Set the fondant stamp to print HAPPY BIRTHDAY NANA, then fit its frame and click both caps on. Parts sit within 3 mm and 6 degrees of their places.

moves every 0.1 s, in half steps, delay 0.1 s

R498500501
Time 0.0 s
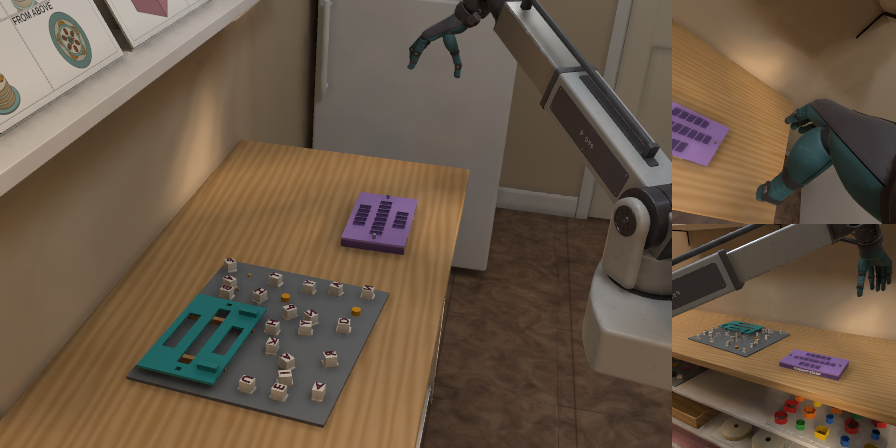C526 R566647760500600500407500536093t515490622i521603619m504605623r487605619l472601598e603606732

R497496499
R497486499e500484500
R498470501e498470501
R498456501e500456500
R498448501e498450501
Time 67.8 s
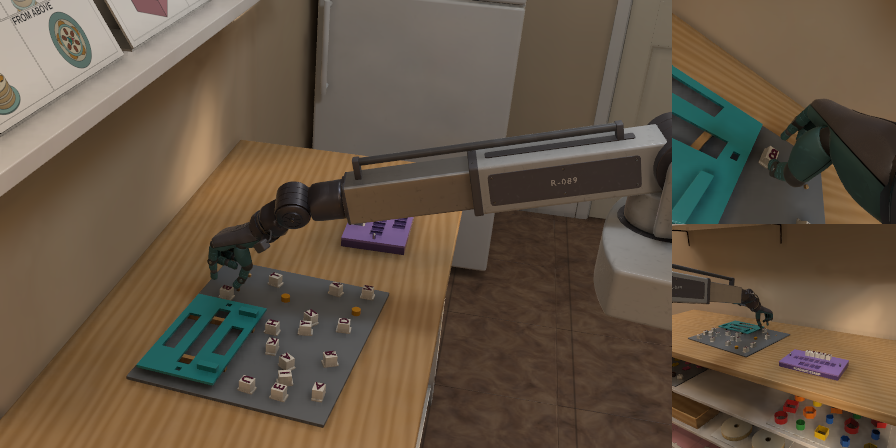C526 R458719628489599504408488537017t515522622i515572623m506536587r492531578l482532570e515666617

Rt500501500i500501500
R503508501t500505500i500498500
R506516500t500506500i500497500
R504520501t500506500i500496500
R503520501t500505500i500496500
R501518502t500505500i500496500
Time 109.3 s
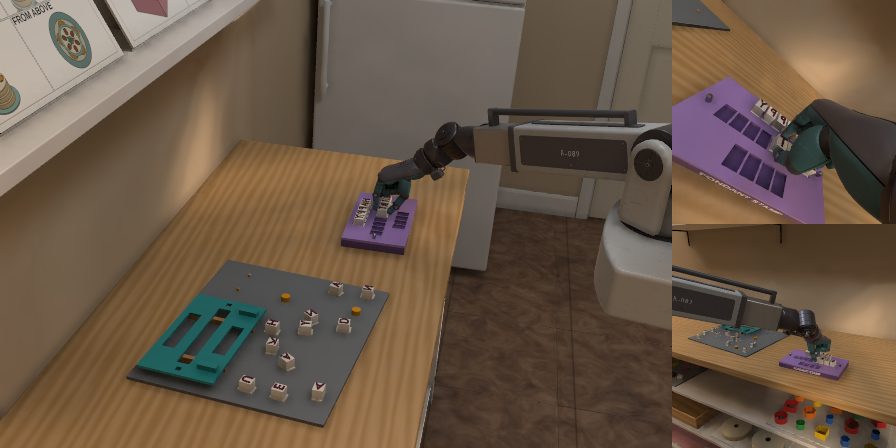C526 R542721718488599503403487521000t516541622i516574623m507532570r492528564l483531557e591667696

hold
hold
R498500501497500499500t502506498i500495500
Rt501502499i500498500
Rt500499500i501500500r499500500
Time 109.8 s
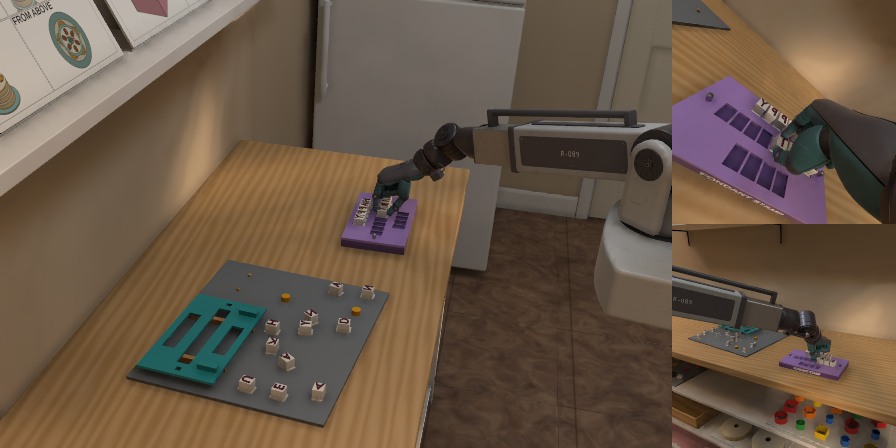C526 R542721718488599502403488521000t516540622i515574623m507532570r492528564l483531557e590667696

Ri500501500r499500500
Rt500499500r501500500
R500500500i500501500r501500500
Rt500497500i500503500
Rt500497500i500503500
Rt500494500i500503500m500501506r499500503l500499504
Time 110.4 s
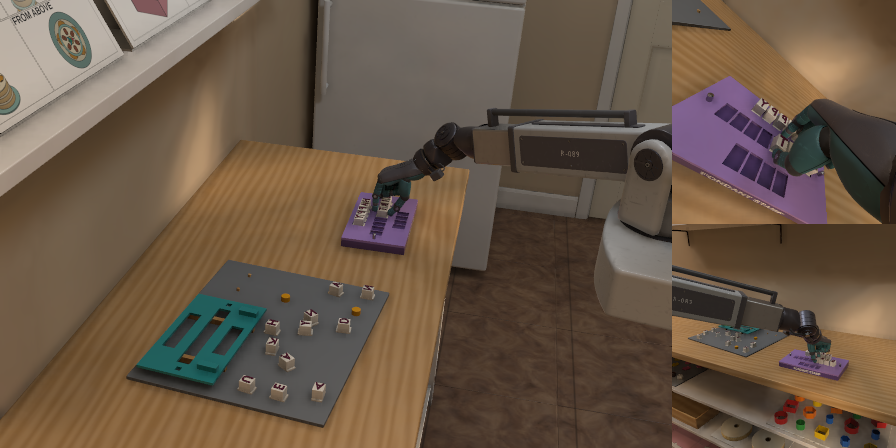C526 R543721718488599502403488522002t516537622i516577623m507532570r493528565l483531557e591667696

Rt500491500m500502509l499500509
R498500501t500491500i500498500m500502509r499502507
R498486501t499493500m500503508r499501506l500501504
R498468501t499495500i499497500m500501505l501501502
R489456481i500497500m500501505r500501503l501501502
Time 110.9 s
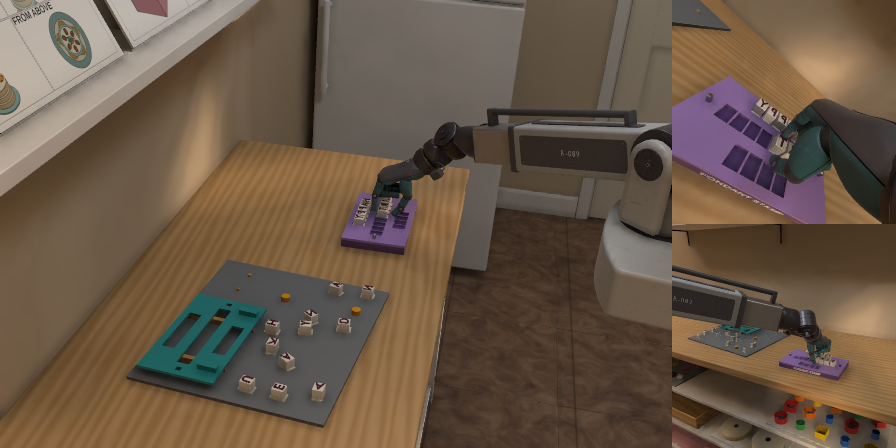C526 R542719718488599502403488522014t515527622i516577623m507535582r492530573l482531565e591664696

R474454452500502500500t500499500i500497500m500501503r500501503
R459462421i500497500m500501503r500501503l500501502
R450478401500502500500i499497500l500501502
R444490391r500501502l500501504
R442496385500502500500i500497500
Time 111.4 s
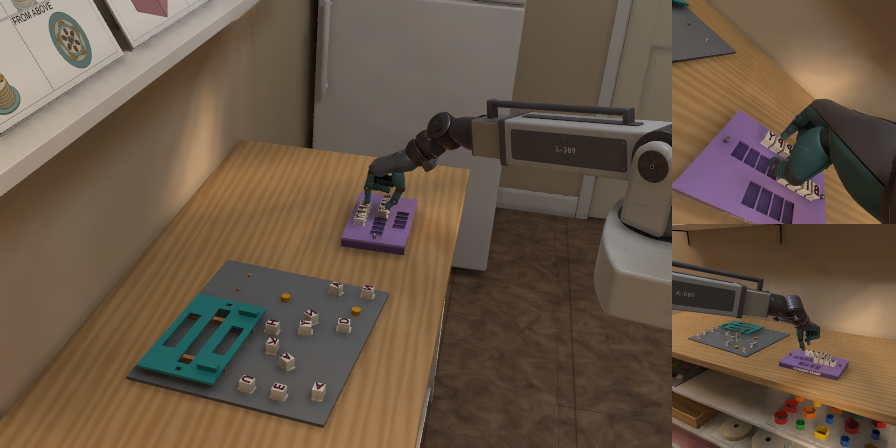C526 R534710700488599502403488523014t515525622i515573623m507536586r492531577l482532568e583657677

R442500385i500497500
R440500386499502503500l500500501
R440500386499502503500
R442500385500502500500
R442500385500502500500
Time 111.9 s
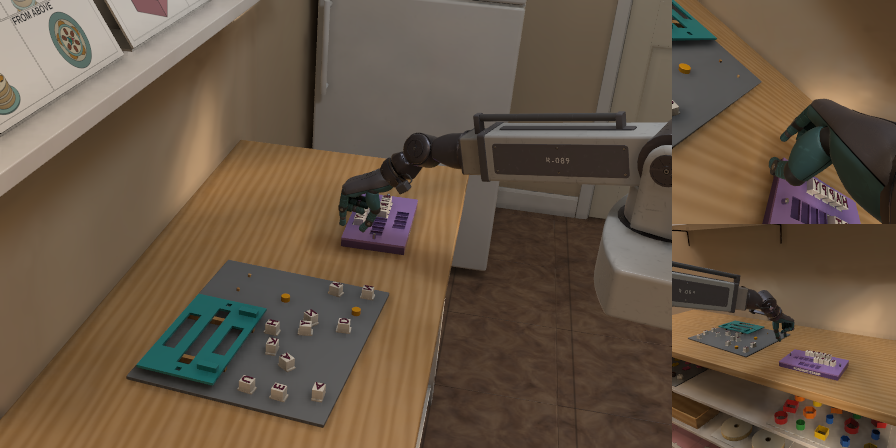C526 R518709669488599503404488525012t515525622i515570623m507536586r492532579l482532570e572657650

R440500386498502501500
R440502386498502501500
R442502385498502501500
R442500385498502501500
R442500385498502501500
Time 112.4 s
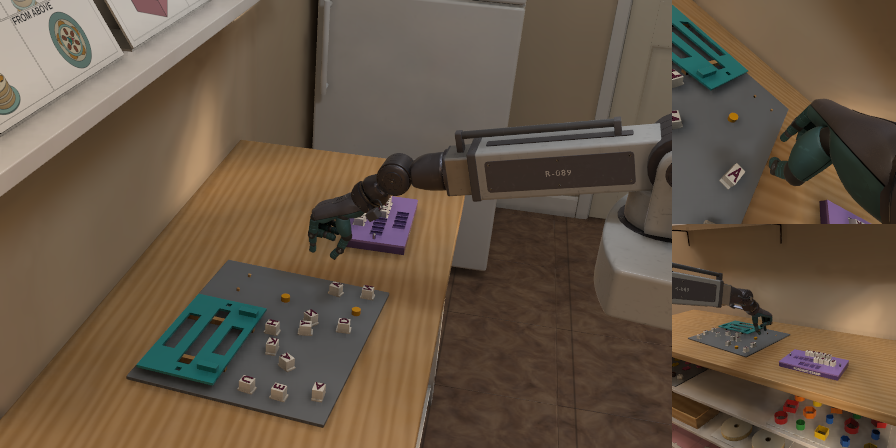C526 R503710638489599504404488527012t515525622i515570623m507536586r492532579l482532570e558657625

R442502387498504501500
R443504389
R446508398
R453514411498502501500
R465522432
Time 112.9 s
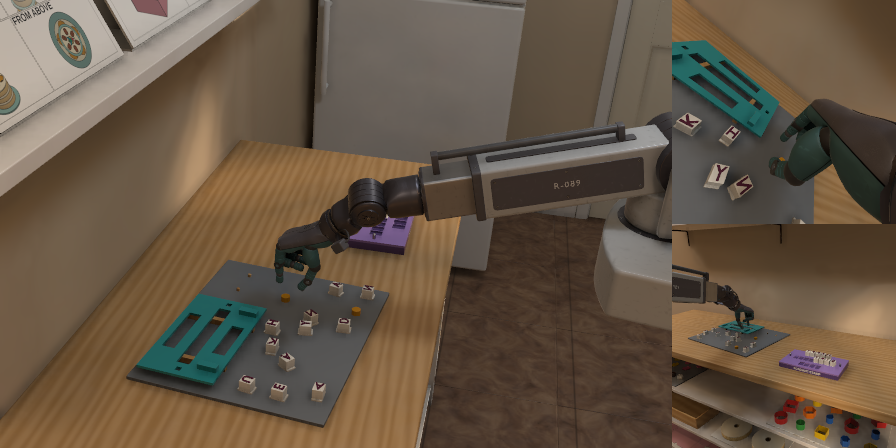C526 R488711609489599504405488529012t515525622i515570623m507536586r492532579l482532570e545659602

R474528450
R483530470
R490528484
R496520495
hold
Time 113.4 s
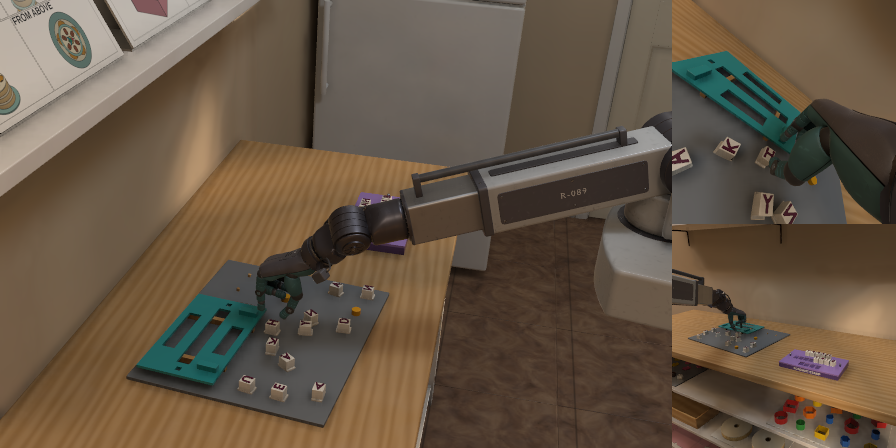C526 R483718599489599504405488530012t515525622i515570623m507536586r492532579l482532570e540665595

hold
hold
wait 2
R499500504
hold
hold
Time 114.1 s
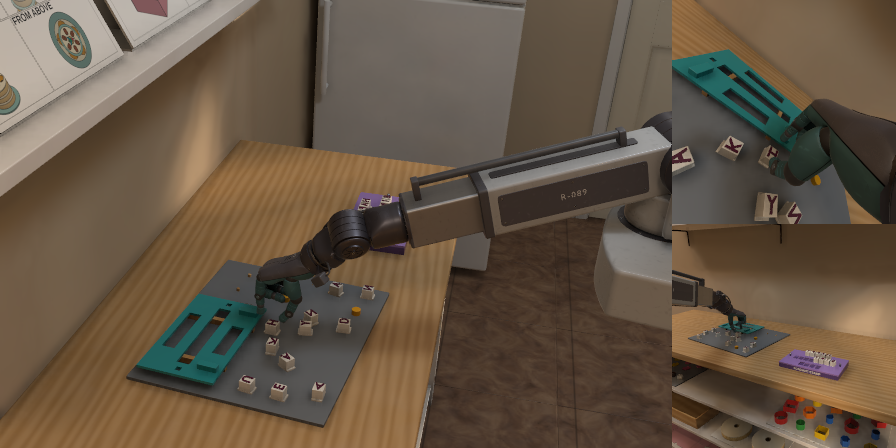C526 R483719599488599503405488530012t515525622i515570623m507536586r492532579l482532570e540665595

hold
R503502501
R504506501
R504510501
R501510502
R499510503
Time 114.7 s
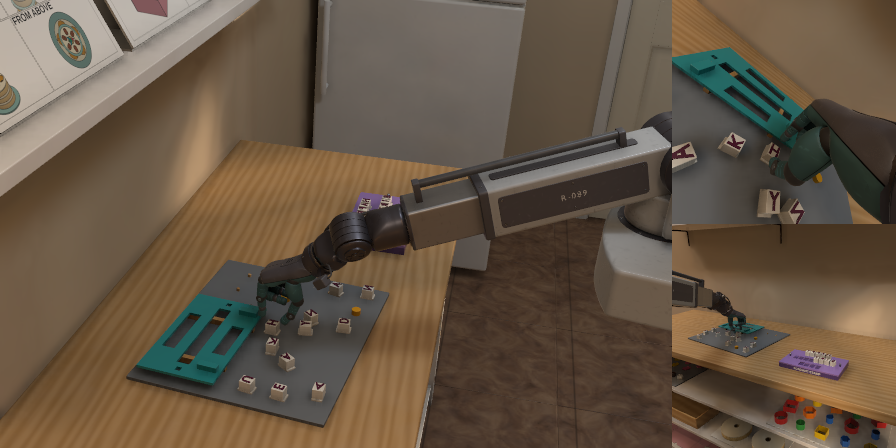C526 R484720599489599503405488530012t515525622i515570623m507536586r492532579l482532570e541667595

R499512503
R501512502
R501510502
R499510503
hold
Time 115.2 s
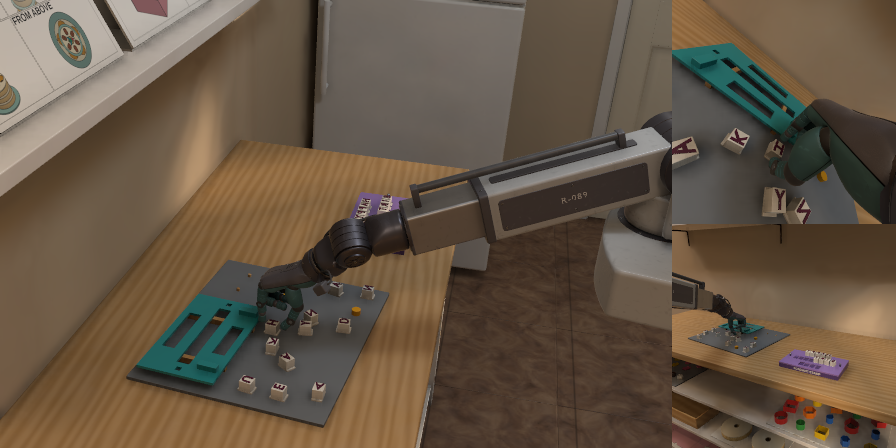C526 R484723599488599503405488530012t515525622i515570623m507536586r492532579l482532570e541669595

hold
R501500502
hold
Rt500502500i500498500
R499502503t500505500i501495500
hold
R501502502t500505500i501495499
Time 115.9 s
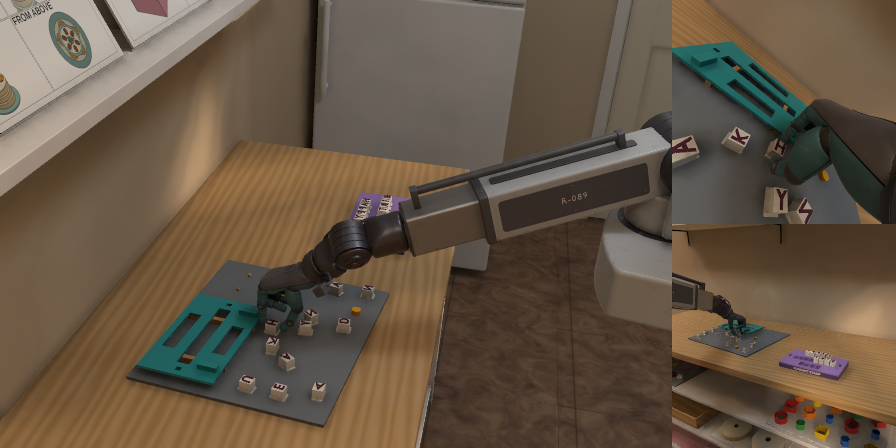C526 R484724599488599503405488530008t515528622i515566623m507536586r492532579l482532570e541670595

Rt500504500i500495499
Rt500501500i500498500
Rt501506498i501494499m500499498r500499497l500500499
Rt501509497i501491499m500498496r500499496l501499496
Rt501508497m500498496r500499496
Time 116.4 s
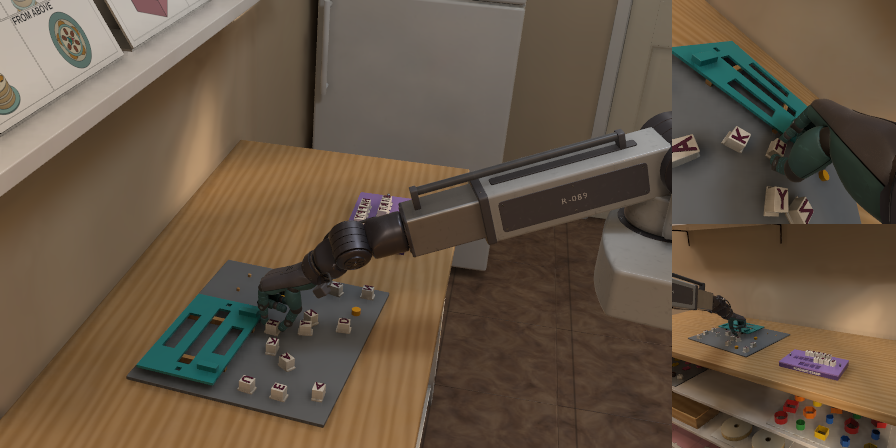C526 R484724599489599503405488530004t515531622i516564622m507535585r492531578l482532569e541670595

R499494503t501508497i501491498m500498496r500499496l502499496
R499476503m500498496r500499496l502500496
R503458509t501509497m500499496r500499496l501500496
R514446533m500499496r500499496l501499496
R529446562500498500500m500499496r500499496l500499496
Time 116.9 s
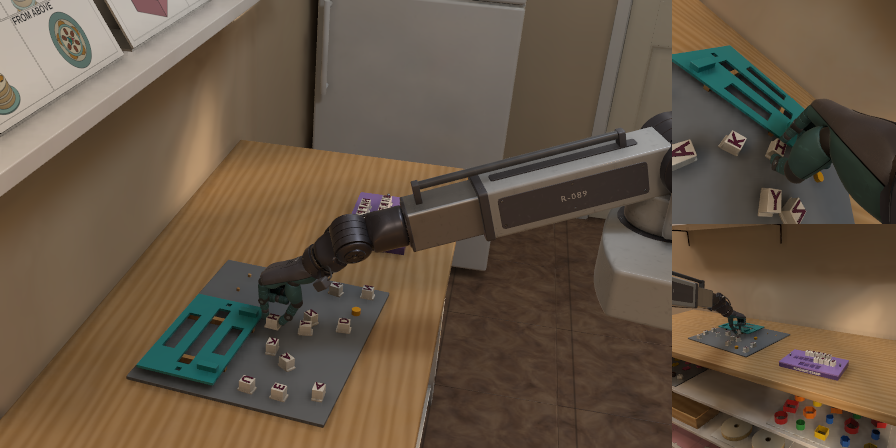C526 R485718600488599503405488530002t515531622i516563622m507533579r492530572l484531562e543663597

R543458589m500499496r500499496
R551474607500496500500m500499496r500499496l500500498
R555486618m500500496r500499496l500501498
R557492622500496500500
R557498622
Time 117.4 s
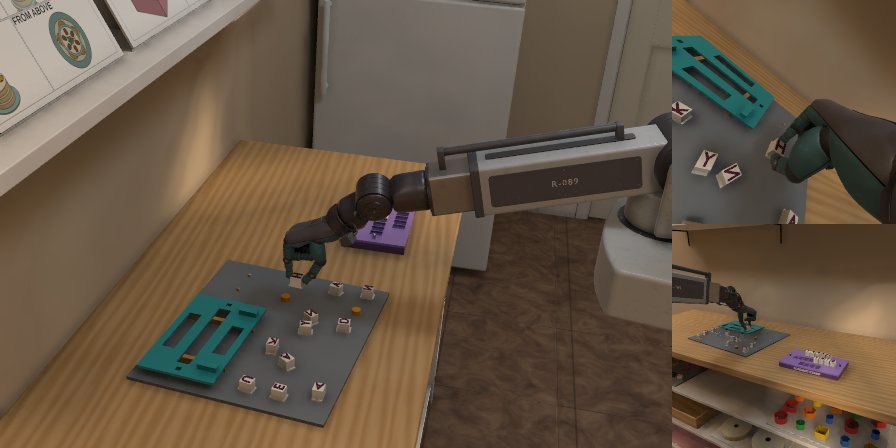C526 R497710626488599503405488527002t515531622i516563622m507532573r492528567l483531558e556657620

R557500624502496499500m500500497r500500497
R559502623
R559502621502496499500
R559500621
R559500621502496499500
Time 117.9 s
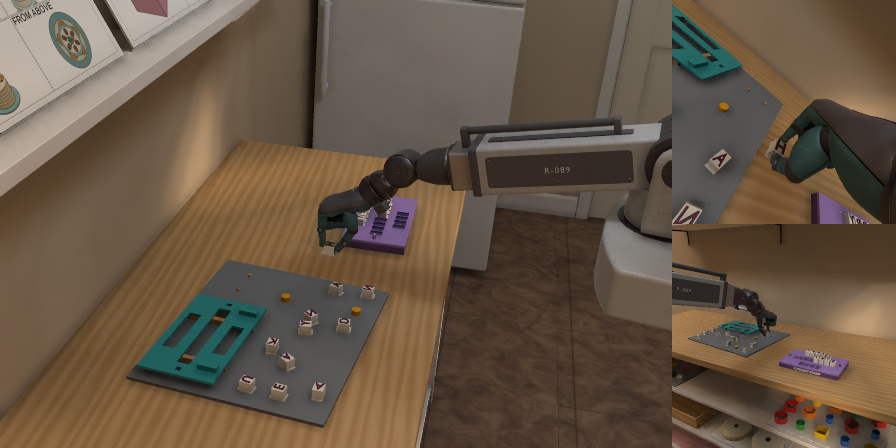C526 R513710658488599502404488524002t515531622i516563622m507532570r492528565l483531557e570657647

R559500623
R557502624501496497500
R557502622501496497500
R555502618
R552502609500498500500
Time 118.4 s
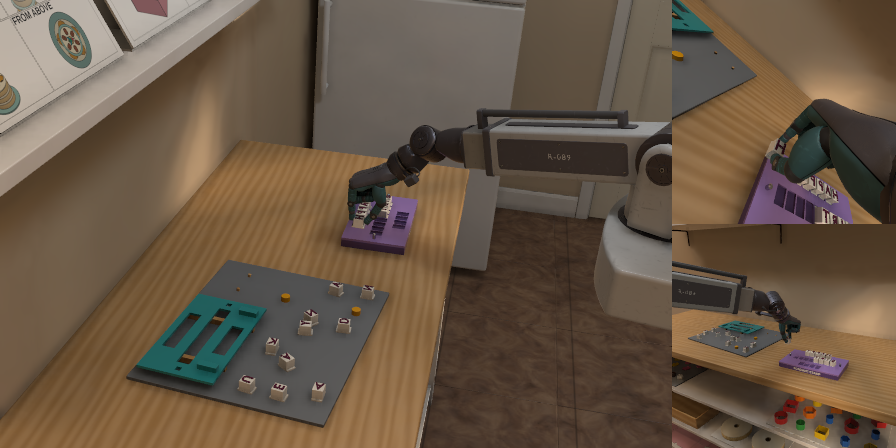C526 R528710690488599502403488521002t515531622i516563622m507532570r492528565l483531557e581657674

R545504596500496500500
R537508580
R529514562501498497500
R519520540
R511520524
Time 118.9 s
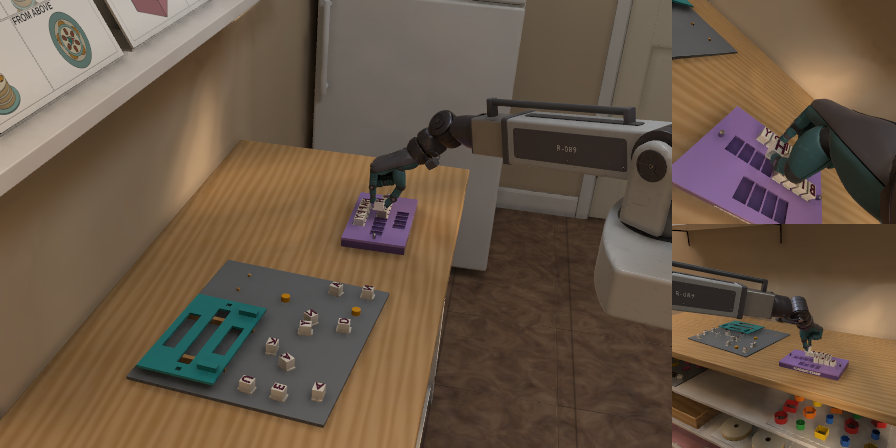C526 R538712712488599502402488518002t515531622i516563622m507532570r492528565l483531557e588660692

R504512511
hold
hold
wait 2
R497502499
R497502497
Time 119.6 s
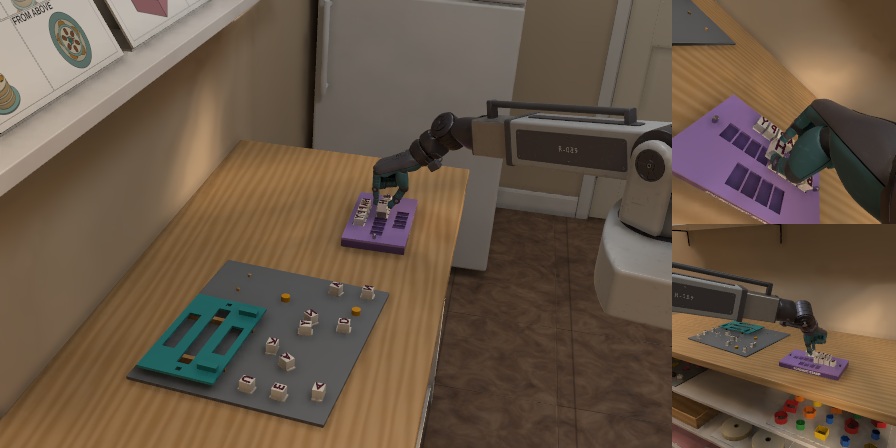C526 R539714714488599502402488518002t515531622i516563622m507532570r492528565l483531557e588661693

hold
hold
hold
R499506503499502498500
R497512503499502496500
R496518501
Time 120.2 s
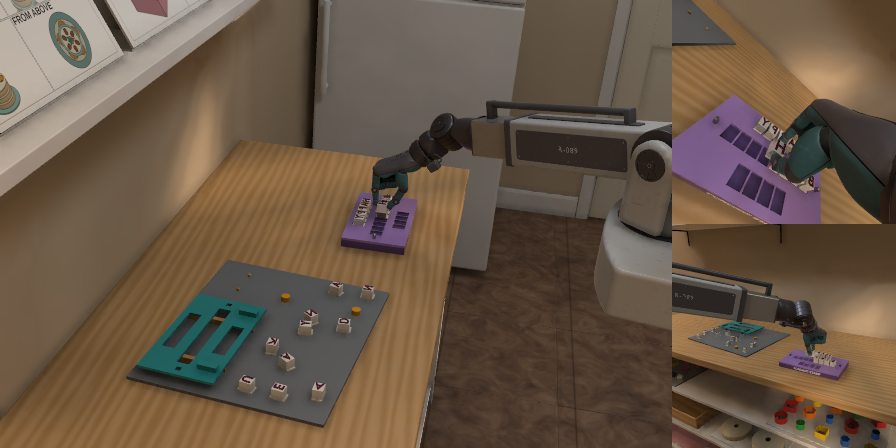C526 R539715713489599502402489519002t515531622i516563622m507532570r492528565l483531557e587662692

R498520501
R498520501
R498518501
R498514501
R500512500
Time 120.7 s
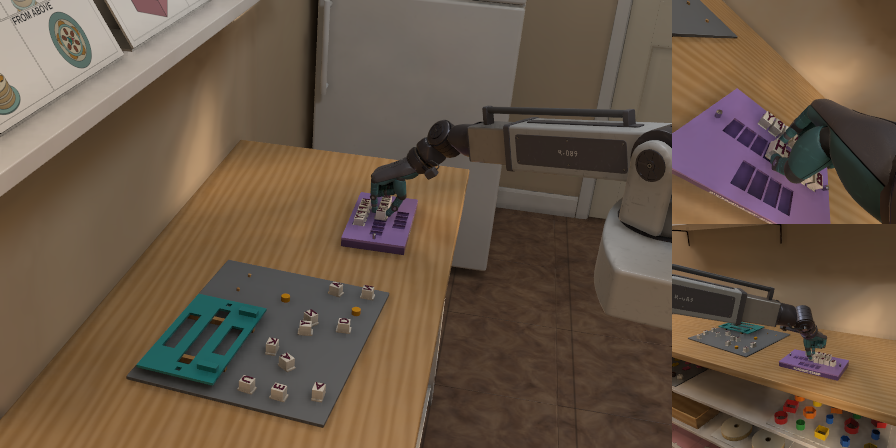C526 R539720713490599501402490519002t515531622i516563622m507532570r492528565l483531557e587666693

R500508500
R498506501
hold
hold
hold
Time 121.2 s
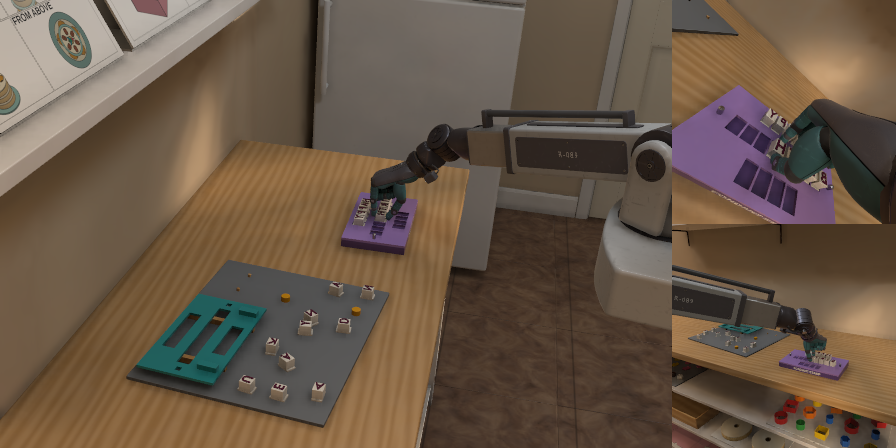C526 R539721713490599502402490519002t515531621i516563622m507532570r492528565l483531557e587667693

R501500502t500504499i501496499
Rt500499500i500499500r500500499
R498500501i500501500r499500500
R498498501497500499500r499500500
Rt500499500i500501500r500500499
R498496501i500501500r501500500
